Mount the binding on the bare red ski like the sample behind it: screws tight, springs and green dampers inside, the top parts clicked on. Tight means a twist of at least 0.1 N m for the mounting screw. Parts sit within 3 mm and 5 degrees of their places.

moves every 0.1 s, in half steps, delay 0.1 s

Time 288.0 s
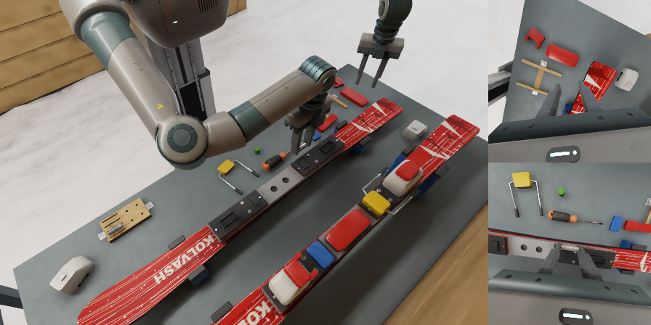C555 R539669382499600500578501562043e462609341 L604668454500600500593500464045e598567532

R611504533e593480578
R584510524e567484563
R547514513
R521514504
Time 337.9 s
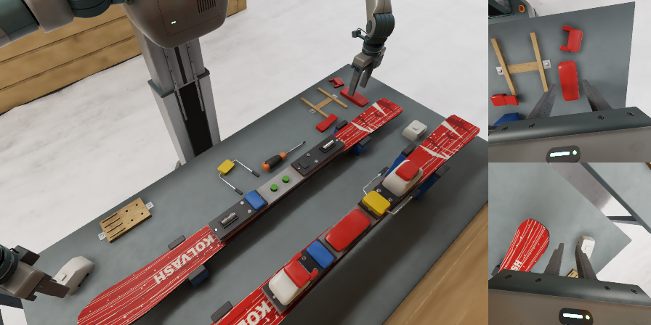C555 R384667281499600500408499538030e331567339 L607691472500600500578500563066e594573540

L498522499e508502484
L498540499
L498550499500502500500
L499542502
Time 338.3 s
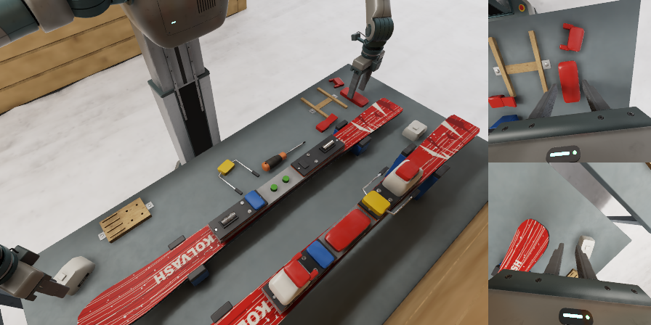C555 R384667281499600500408499538030e331567339 L607696472499600500578500563063e596575536

L499528502
L498512504
hold
L497500501
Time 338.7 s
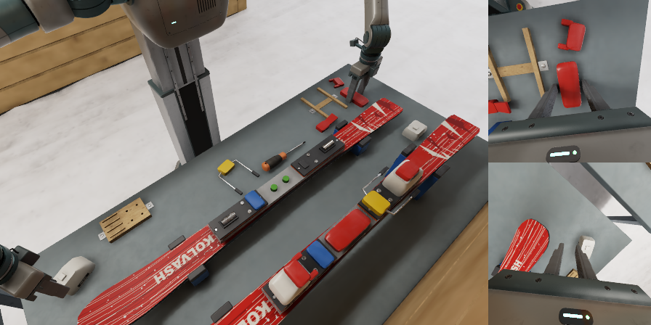C555 R384667282499600500408499538030e331567340 L607700472500600500578500562063e596576535

hold
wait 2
L499500502498500499460
L499500502498500499460
L499498502500500500460
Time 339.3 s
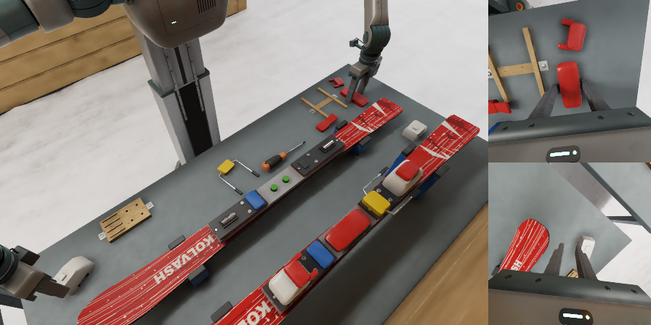C555 R384667281499600500408499538030e331567340 L607700472500600500578500562050e596576535

L499498502500500500490
L501494503500500500490
L499488502500500500490
L494464495500506500500
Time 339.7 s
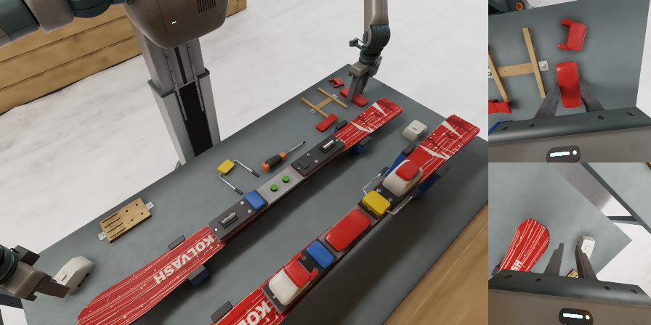C555 R384667281499600500408499538030e331567339 L607700472500600500578500562048e596576535

L481434479500518500500
L463412453500530500500
L440406423500540500500
L420414397500546500500e524494443
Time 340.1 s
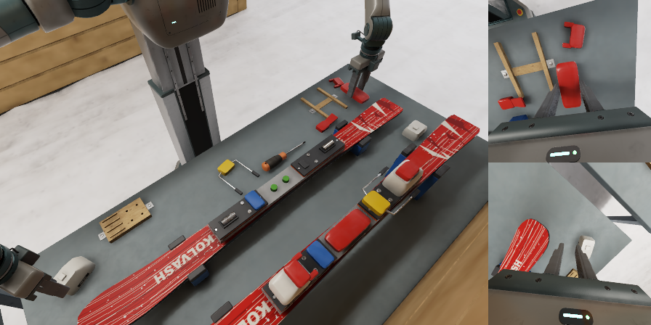C555 R384667282499600500408499538030e331567340 L602688466500600500586500551048e596573536

L408426380500550500500e533500416
L404440375500550500500e538502394
L401450372500550500500
L399458371499550502500
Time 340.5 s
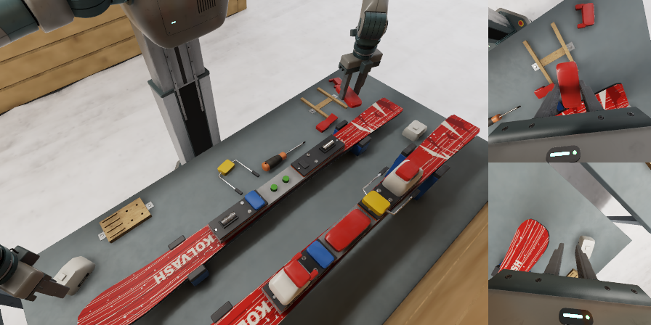C555 R384668281499600500408499538030e331567339 L587677445501600500597499525048e601573521

L398462368499550502500
L397468367499550502500
L397472367500550500500e509508326
L396476365500550500500e498506318
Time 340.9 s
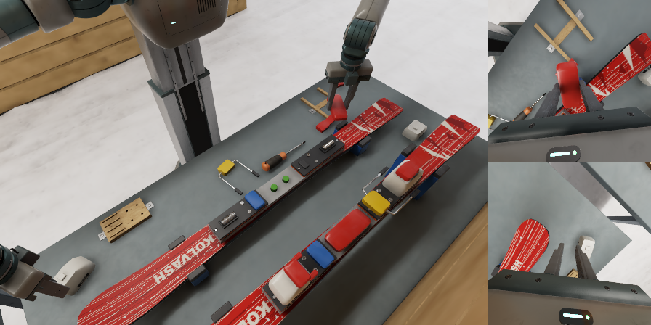C555 R384667281499600500408499538030e331567340 L572672426500600500600500500048e605575502

L396480365500550500500e486504318
L396482365498550499500e473508323
L397486367497548501500e458506325
L397490367497548501500
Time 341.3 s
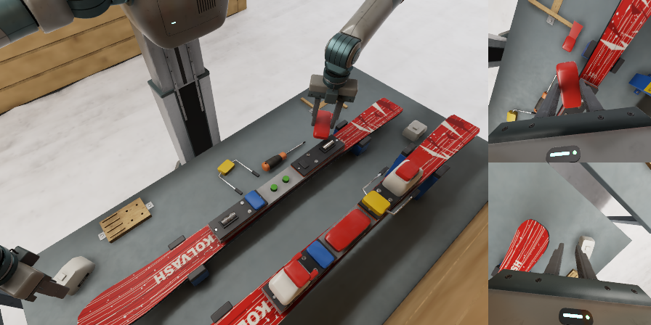C555 R384668281499600500408499538030e331567340 L552669400500600500595500468048e601577465

L397492367499550502500
L397496367499550502500
L396500365497550501500
L399506371498548499500e410508358
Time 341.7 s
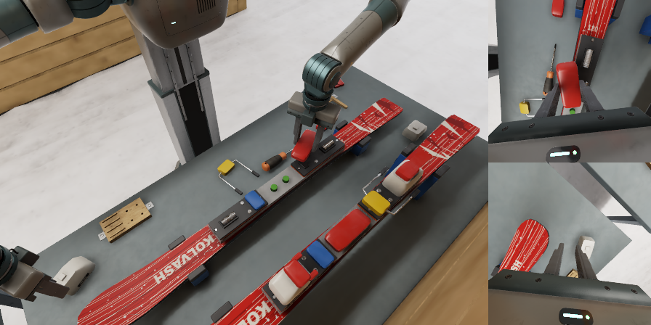C555 R384668281499600500408499538030e331567340 L535668377500600501582501442048e590578438

L406512379498546499500e407510373
L421520400498538499500e415514397
L440528423497530501500e431524427
L463528453497522501500e454522457
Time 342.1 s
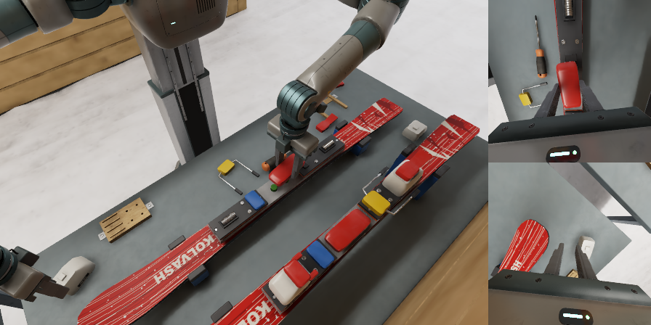C555 R384668281500600500408499538030e331567340 L521671359500600501566500425048e576580420

L482522478
L496514494
L499508502
hold
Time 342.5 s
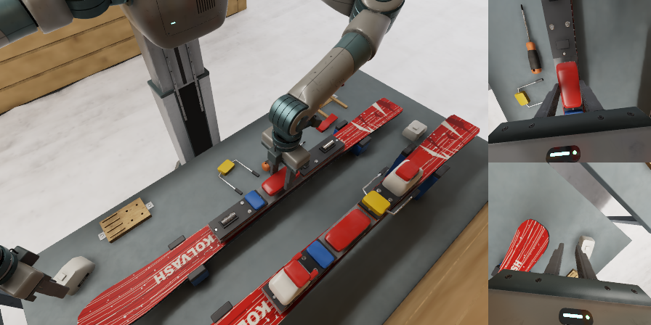C555 R384667281499600500408499538030e331567340 L519675356500600500562500421048e573582417

L499502502
hold
hold
hold
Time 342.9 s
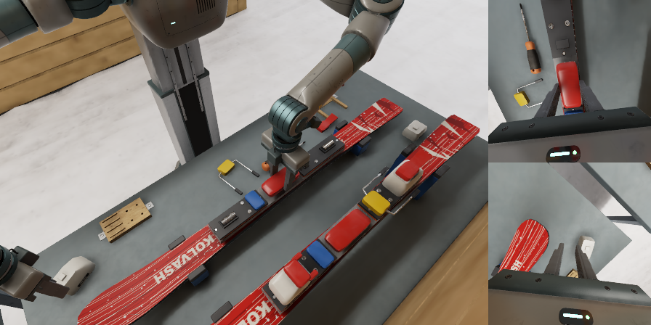C555 R384668281500600500408499538030e331567340 L519675356500600500562500421048e573583417

hold
hold
L502498505
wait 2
L500498504
hold
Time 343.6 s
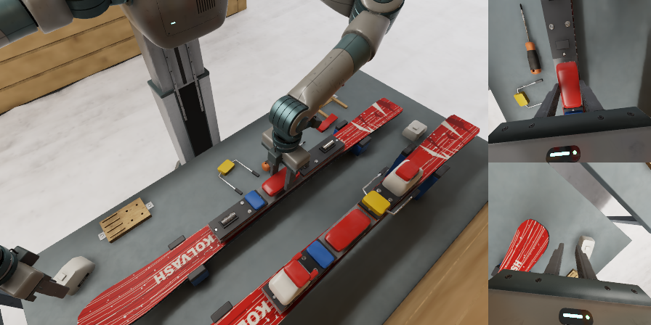C555 R384668281500600500408499538030e331567340 L519675356500600500562500421048e573583417

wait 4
L498500504
L496502503
L496504503
L498506504
L501506503
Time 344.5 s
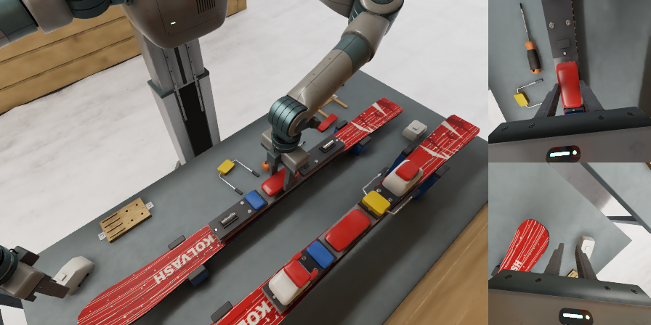C555 R384668281500600500408499538030e331567340 L519676356500600500562500421048e573583417

L501508503
L501506503
L500506504
hold
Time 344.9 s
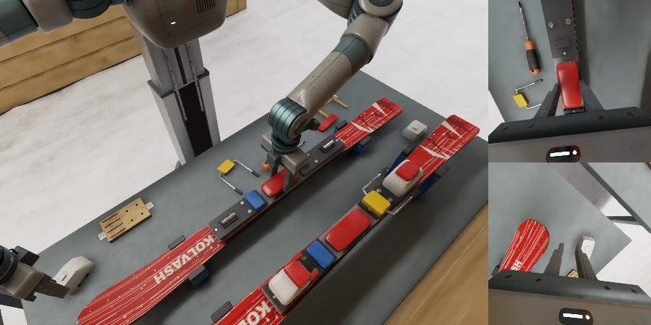C555 R384668281499600500408499538030e331567340 L519677356500600500562500421048e572584417

L501500503
hold
hold
L499512502
L498524504
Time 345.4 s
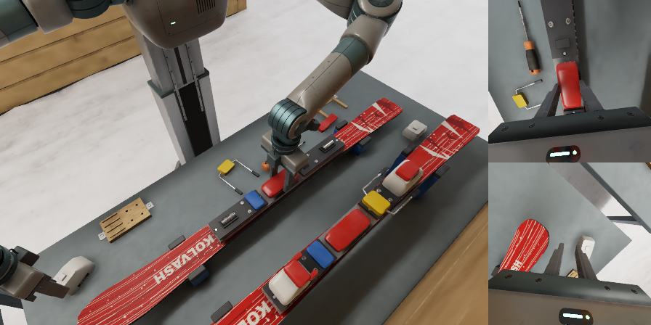C555 R384668281500600500408499538030e331567340 L519678356500600500562500421048e572584417

L500530504
L500528504
L500532504
L500536504
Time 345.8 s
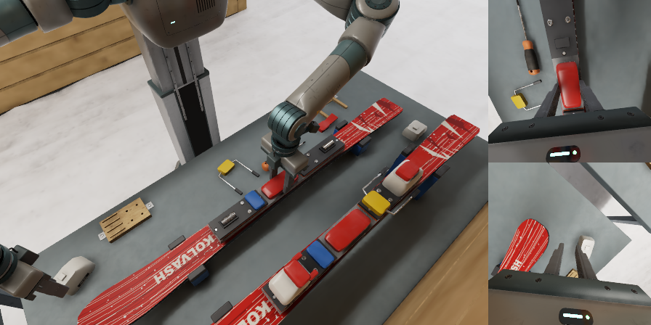C555 R384667282500600500408500538030e331566340 L519680356500600500562500421048e572586417

hold
hold
L500526504
L500516504
L500506504
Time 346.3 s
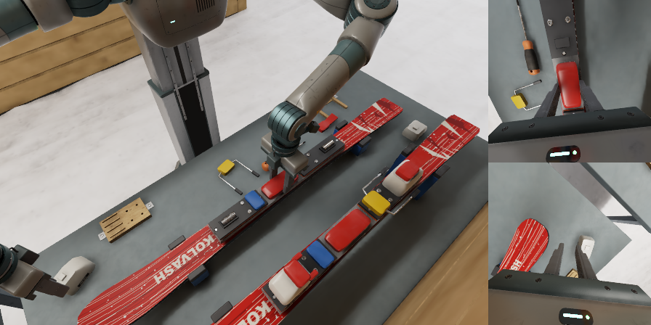C555 R384668282500600500408500538030e332567339 L519680356500600500562500421048e572586417

L500498504
L500494504
L500492504
hold
